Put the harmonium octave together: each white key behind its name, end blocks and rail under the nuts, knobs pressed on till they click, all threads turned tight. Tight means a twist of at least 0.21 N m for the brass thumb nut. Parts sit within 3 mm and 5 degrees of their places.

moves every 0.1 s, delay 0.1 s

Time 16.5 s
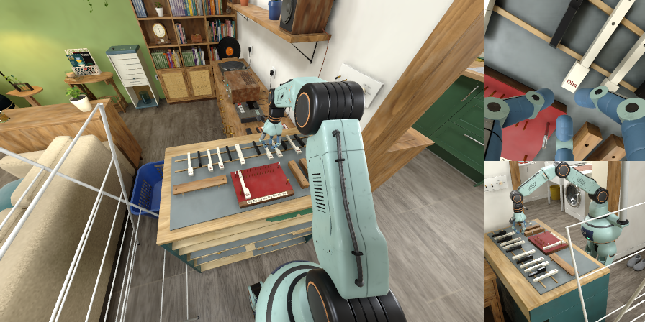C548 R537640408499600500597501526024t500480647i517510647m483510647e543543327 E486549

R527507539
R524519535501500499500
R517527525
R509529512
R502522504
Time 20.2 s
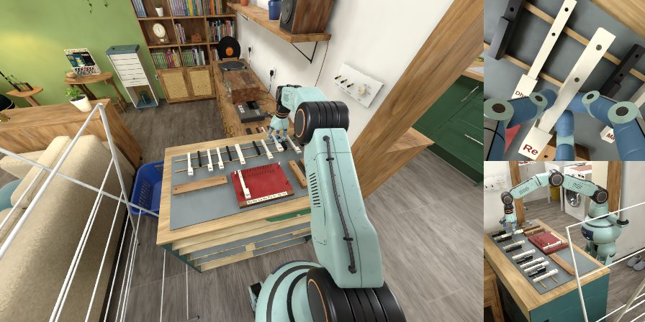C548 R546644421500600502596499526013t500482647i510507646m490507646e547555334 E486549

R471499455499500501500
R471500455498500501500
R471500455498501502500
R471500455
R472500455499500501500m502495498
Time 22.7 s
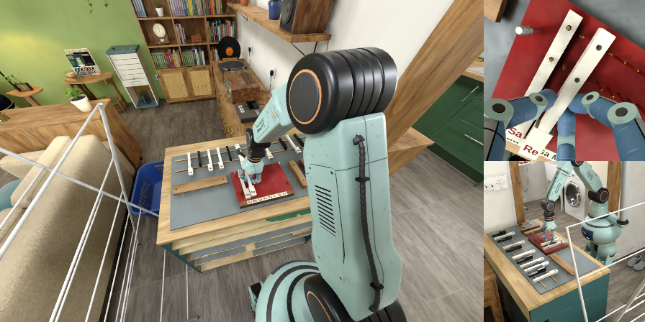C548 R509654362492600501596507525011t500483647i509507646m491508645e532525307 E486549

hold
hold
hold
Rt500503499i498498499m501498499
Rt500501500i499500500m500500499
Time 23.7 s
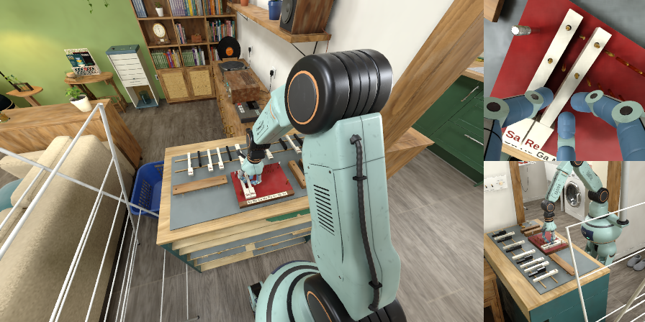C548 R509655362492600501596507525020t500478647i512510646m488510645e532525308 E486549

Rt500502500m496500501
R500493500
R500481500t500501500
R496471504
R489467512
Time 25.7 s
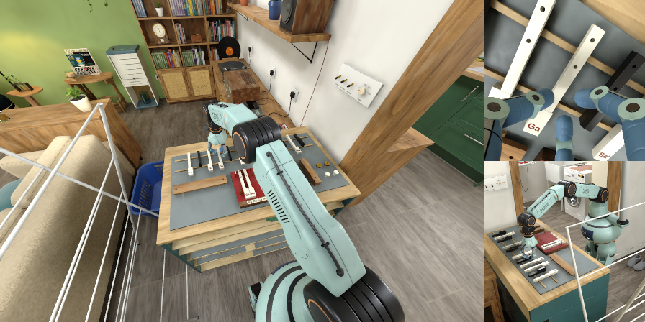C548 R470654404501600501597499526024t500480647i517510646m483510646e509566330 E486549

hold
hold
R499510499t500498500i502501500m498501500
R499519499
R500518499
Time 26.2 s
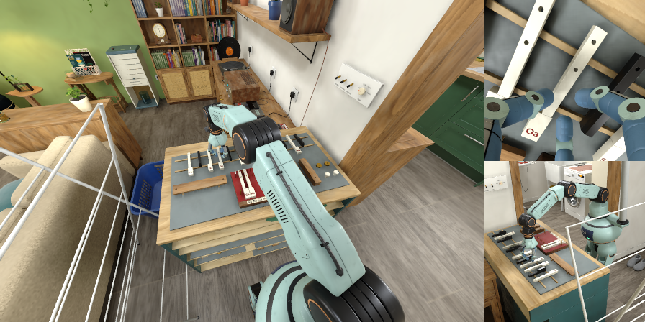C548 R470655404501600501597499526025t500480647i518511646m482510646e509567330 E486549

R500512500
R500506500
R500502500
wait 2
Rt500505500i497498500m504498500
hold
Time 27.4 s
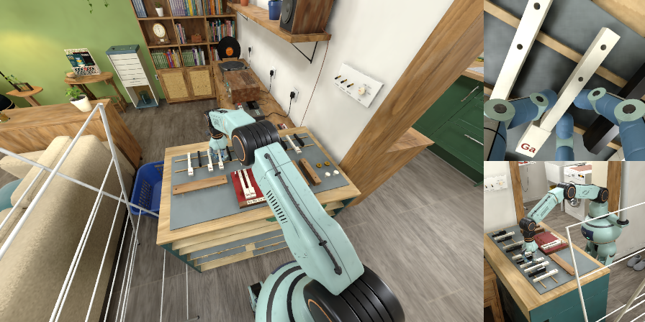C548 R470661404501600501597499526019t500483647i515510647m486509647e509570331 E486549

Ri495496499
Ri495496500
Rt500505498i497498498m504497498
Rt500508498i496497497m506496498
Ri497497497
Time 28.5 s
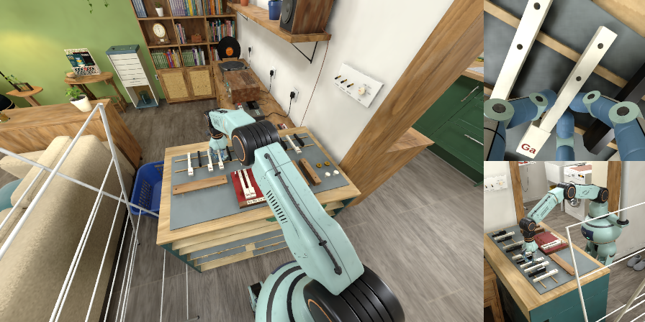C548 R470661404501600501597499526014t500483647i510508646m488508646e509570331 E486549

R501472499
R505460495i499495498
R512458490
R523470479499500501500
R533483470499500502500
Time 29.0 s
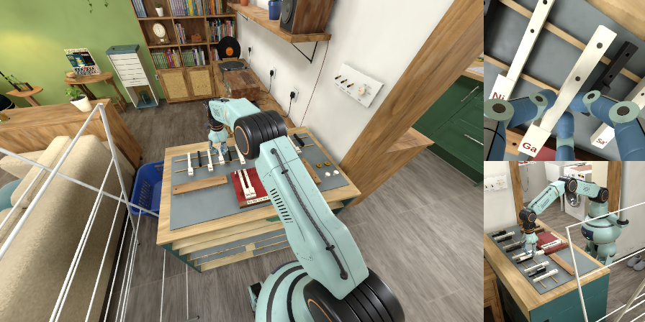C548 R471648402501600501597499526014t500483647i510507646m488508646e512558327 E486549

R538493466t500506497i499495499m500496499
R538498465499500501500
R538500465499500502500
R539500465499500502500
R539500464
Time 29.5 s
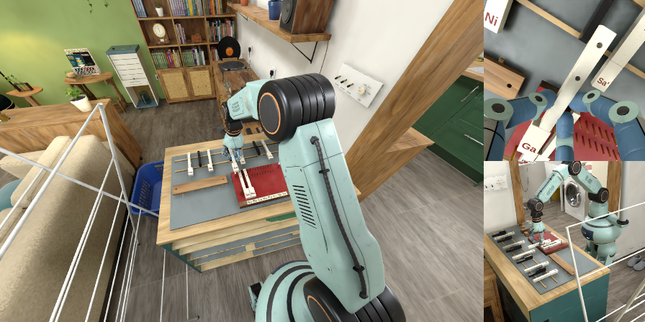C548 R492642384497600501597503526014t500482647i511507646m488508646e524534315 E486549

R538500464498500501500
R537502466
R535507468
R523516479
R511522491
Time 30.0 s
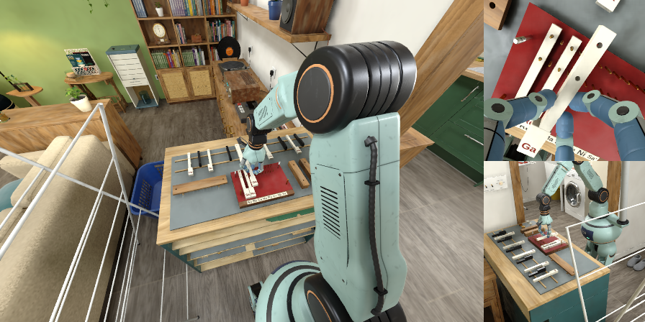C548 R512643365494600500596505526014t500482647i511507646m488508645e535522304 E486549

R503516498
hold
hold
hold
R500501500499501500500
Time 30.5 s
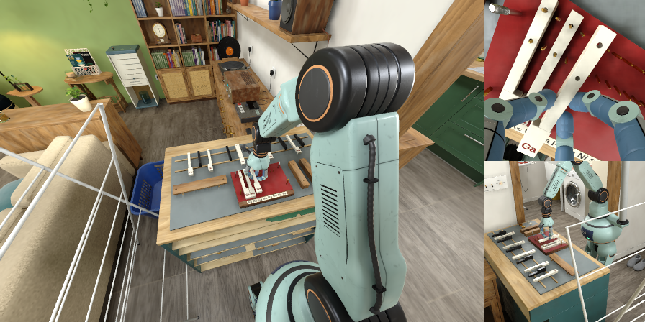C548 R515649363495600499597505526014t500482647i511507646m488508645e535523306 E486549

R500502501499502501500
R501505501500501501500
R501508499502500501500
R500509499
R500507500501500500500
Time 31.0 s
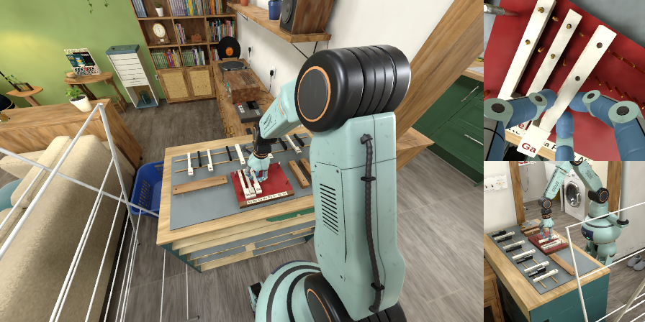C548 R515652363494600499597506524014t500482647i511507646m488508645e535524307 E486549

R500507500501500500500
R500507499
R500504500501500500500
hold
hold
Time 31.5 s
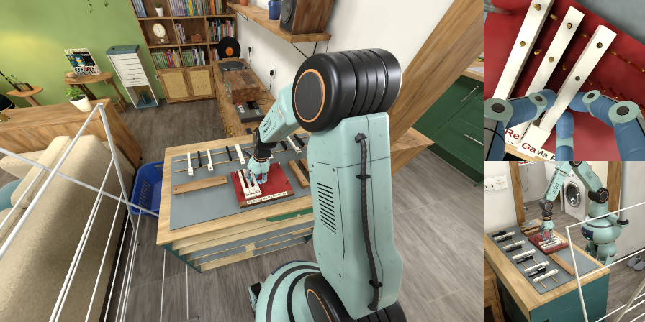C548 R515655363493600501597506524014t500482647i511507646m488508645e535525308 E486549

Rt500505498i499497499m499497500
Rt500502500i500499500m500499500
Rt500499500i501501500m499501500
Rt500497500i503501500m497502500
Rt500497499i503501500
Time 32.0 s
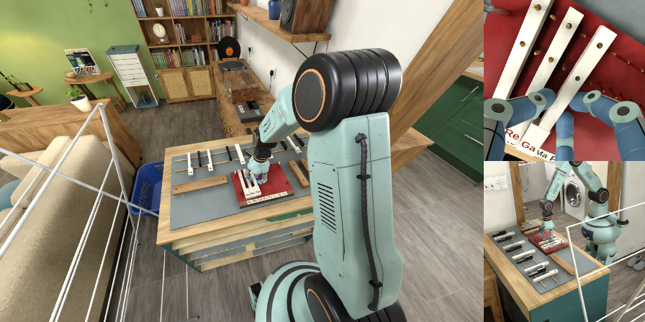C548 R515655363493600501597506524016t500481648i511508646m487508646e535525308 E486549

hold
Rt500500499i504502500m499500500
Rt500501500m499500500
R500497500i503501500
R500485500m499500501
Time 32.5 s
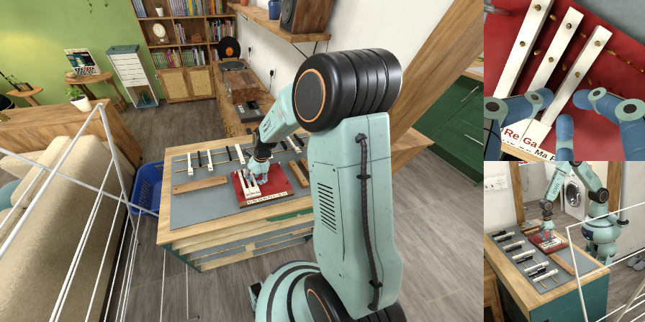C548 R515655363493600501597506524023t500479647i516510646m484509646e535525308 E486549

R502471502m499500501
R511467512
R520472524i501500500
R528484534500500500500
R534495540501500499500
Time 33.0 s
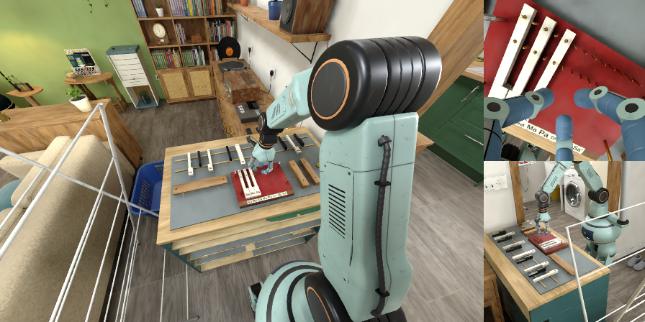C548 R520642369493600502597506524024t500480647i517510646m483510647e538521304 E486549

R536500542502500499500
R536501542502500499500
R536501542502499499500
R536500542502499498500
R536500542503500498500
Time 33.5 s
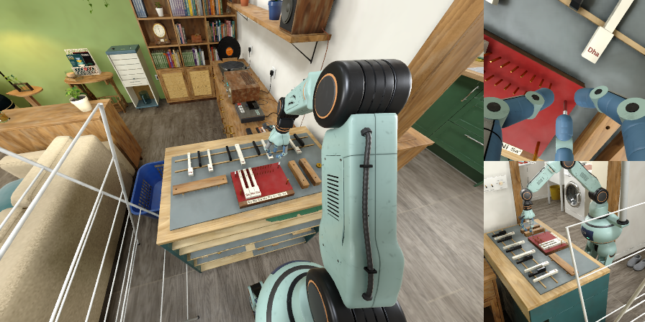C548 R542640393495600504597504525024t500480647i517510646m483510647e546530316 E486549

R535500541
R536500542502500499500
R536501542503500498500
R536501542
R535502542502499499500
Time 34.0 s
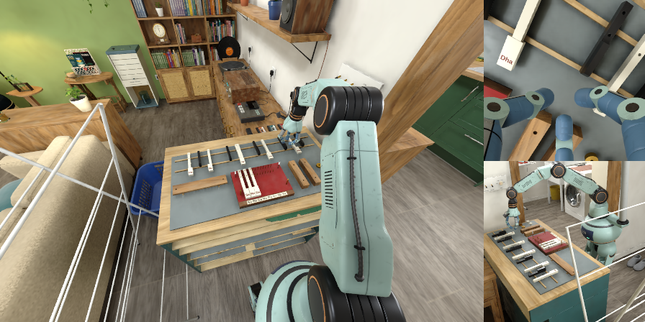C548 R562641416497600507597501525024t500480647i517510646m483510647e555546329 E486549

R533511540502499499500
R529521535
R518529523
R508531510
R501519503
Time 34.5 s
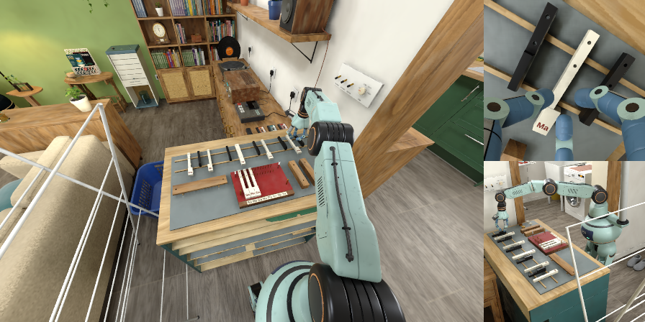C548 R576651432498600508597500526024t500480647i517510646m483510647e564577341 E486549

hold
R499500501501500500500
hold
hold
R500509500t500498500i502501500m498501500
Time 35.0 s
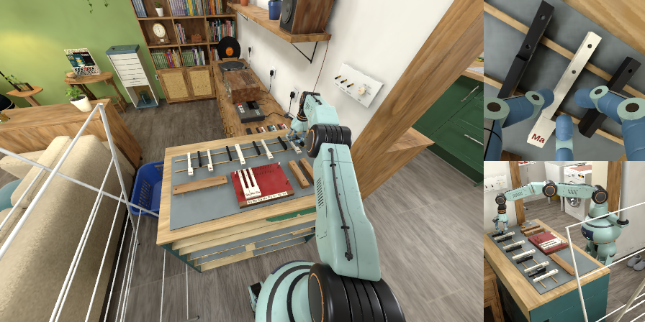C548 R576654433498600509597499526024t500480647i517510646m483510647e564580342 E486549

R501518499
R501518499
R500513500m499501500
R500507500
hold
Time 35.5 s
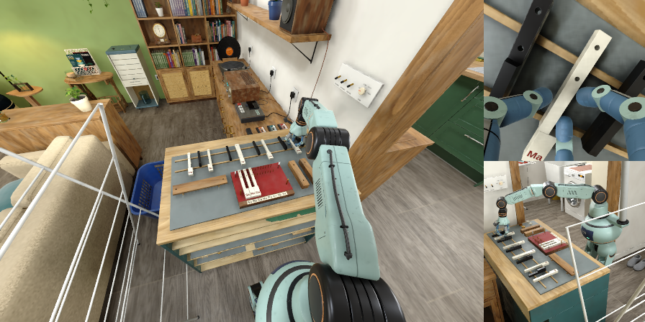C548 R576661433498600509597499526028t500478647i519511646m481511647e564582343 E486549

hold
hold
Rt500506500i496498500m505497500
hold
Rt500506500i496498500
Rt500501500i496498500m505497500
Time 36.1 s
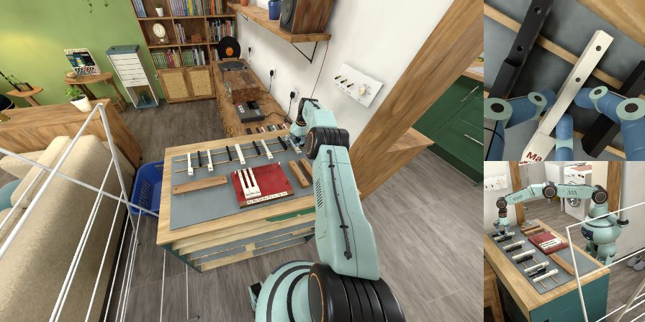C548 R576661433498600509597499526022t500482647i517510647m484509647e564582343 E486549

Ri496497500m500499499
Ri495497500
Ri495497499m499500499
Ri495496499
Ri495496499
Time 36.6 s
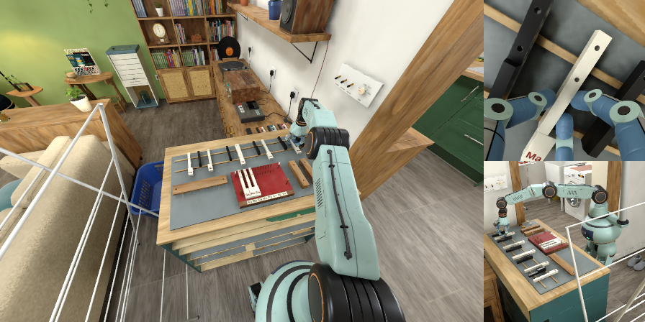C548 R576661433498600509597499526018t500482647i512508647m485509646e564582343 E486549

Rt500504499i498498499m501499500
Rt500507497i495496497m505497498
hold
Rt500507497i495495497m505496498
Ri496494497
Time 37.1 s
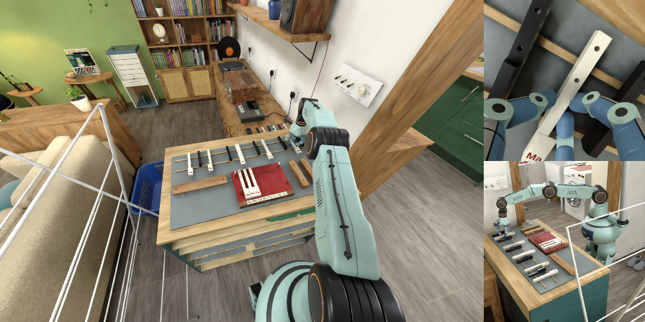C548 R576661433498600509597499526014t500483647i509508647m488508646e564582343 E486549

Rm502497499
hold
hold
R500485500
R499469499
R494459493
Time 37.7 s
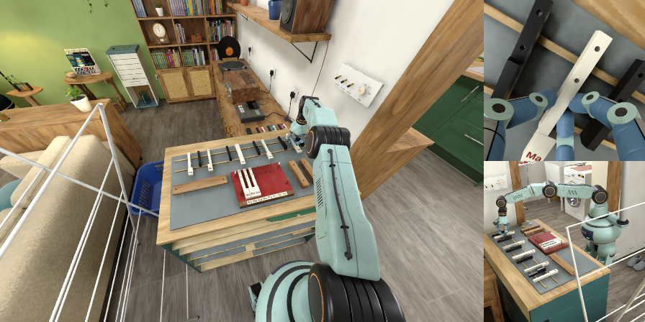C548 R576656433498600510597499526013t500483647i509508646m488508646e564581342 E486549

R487459485
R477469474i496495497m503497498
R470485463
R466495458
R465499457
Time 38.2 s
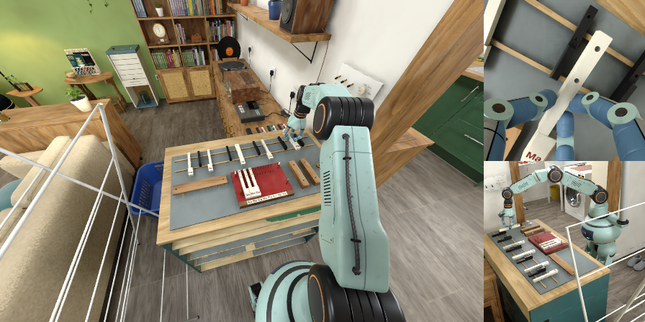C548 R565641420498599510597499526013t500483647i509508646m489508645e559554333 E486549

R465501457499500501500
R465501458
R465500458498500501500
R465500458
R466500458
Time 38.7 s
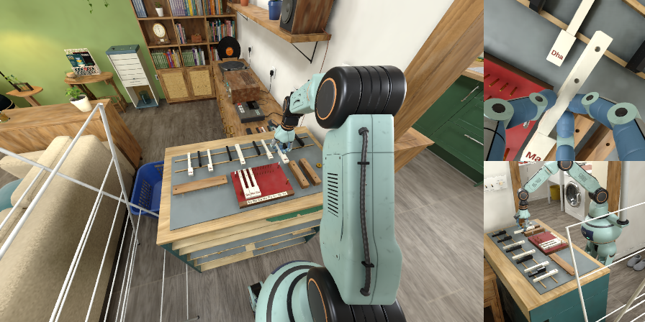C548 R546641397497600510597500526012t500483647i508508646m489508645e549533319 E486549

R466500459499500501500
R465500458
R465500459
R466502459
R469505462
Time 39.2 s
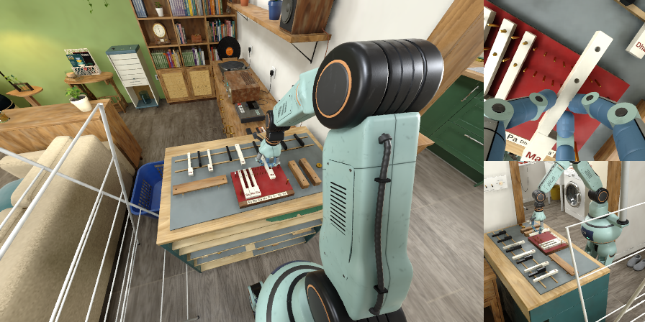C548 R526642374497599509597501526012t500483647i508508646m489508645e541522305 E486549

R478515474
R490523488499500501500
R497517497
hold
R500500500i497494498m501497499
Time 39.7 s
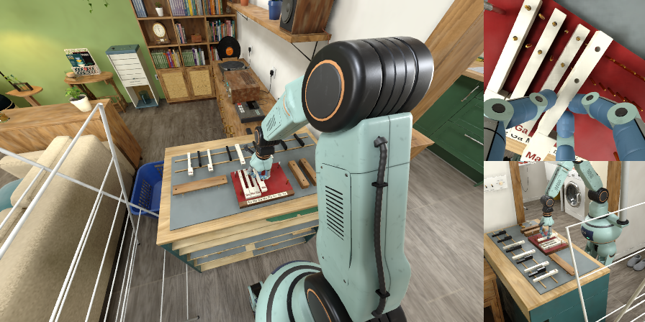C548 R518649365496600509596502526012t500483647i508508646m489508645e536521303 E486549

hold
R500500500
R500501500499500501500
R500502501498499502500
R500505501500499502500
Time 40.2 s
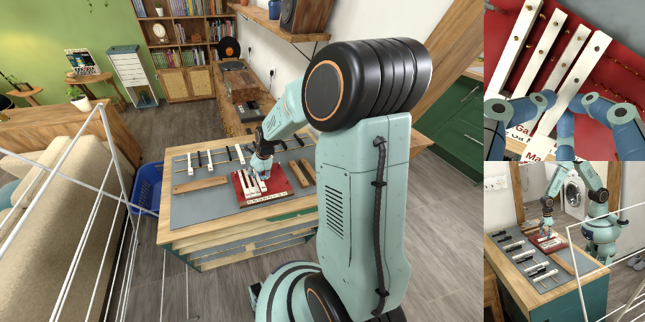C548 R518650365495600508596503526012t500483647i509507646m489508645e536522304 E486549

R501508500502500501500
R501510499502500501500
R500510499502500501500
R500506500
hold
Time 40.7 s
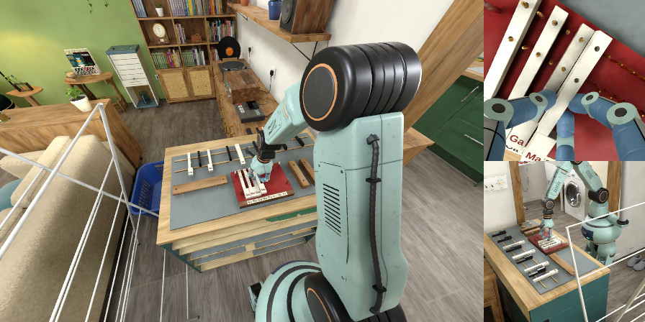C548 R518654365493599510596504527012t500483647i509507646m489508645e536523306 E486549

hold
Rt500505498i498496498
Rt500502500i499499500m500499500
Rt500499500i501501500m499501500
Rt500497500i503501500m497502500
Rt500496500i504501500m496502500
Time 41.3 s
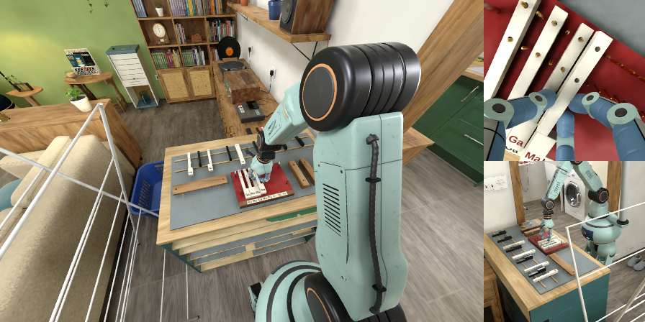C548 R518654365492599510596505527014t500482648i509508647m488508646e536523306 E486549

Rt500497500
Ri502501500m499500500
hold
R500498500
R500485500
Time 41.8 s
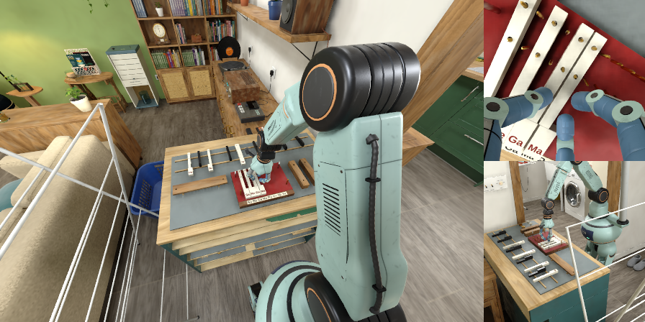C548 R518654365493599510596504527021t500478647i512510647m485510646e536523306 E486549

R497471501t500501499i504501500m499500500
R483469505m498500501
R467475511t500501499
R455486516500500499500t500501500i502500500
R450496518m499500500
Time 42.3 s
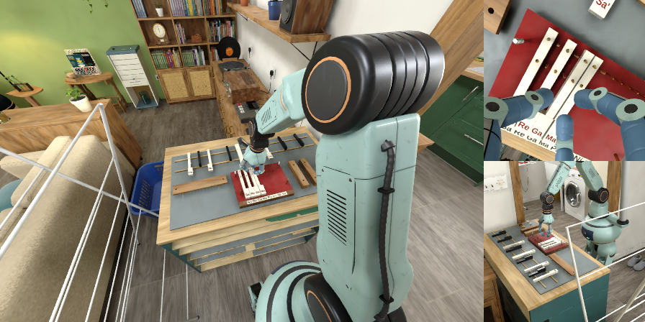C548 R511642367493599510596504527023t500479646i516510646m484510646e535520301 E486549

R448500518501500500500
R447500518501500500500
R447500518501500499500
R447501518
R447501518502501500500
